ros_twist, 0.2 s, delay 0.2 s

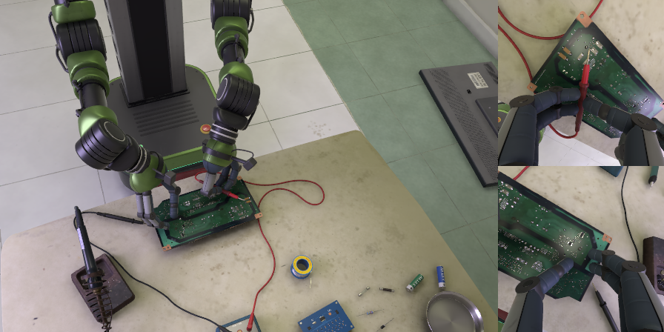R 752 -167 42, 57 13 -81, 53 -81 25, 22, tips 0 -20 146, 12 19 146, -12 19 147. L 729 -32 41, 27 -6 -96, 56 -80 20, 3, tips 0 11 128, 12 -9 130, -12 -10 130. Camera 1222 -239 971, -48 27 -84, 37 92 8

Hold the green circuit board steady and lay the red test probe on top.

right_twist: {linear: {x: 0.000, y: 0.000, z: 0.000}, angular: {x: 0.00, y: 0.00, z: 0.00}}
right_gripper: {position: 0.027}
right_thumb: {thumb_x: 0.000, thumb_y: 0.000, thumb_z: 0.000}
right_index: {index_x: 0.000, index_y: 0.000, index_z: 0.000}
right_middle: {middle_x: 0.000, middle_y: 0.000, middle_z: 0.000}
left_twist: {linear: {x: 0.017, y: -0.093, z: -0.032}, angular: {x: -0.13, y: 0.00, z: -0.33}}
left_gripper: {position: 0.000}
left_thumb: {thumb_x: 0.000, thumb_y: 0.000, thumb_z: 0.000}
left_index: {index_x: 0.000, index_y: 0.000, index_z: 0.000}
left_middle: {middle_x: 0.000, middle_y: 0.000, middle_z: 0.000}
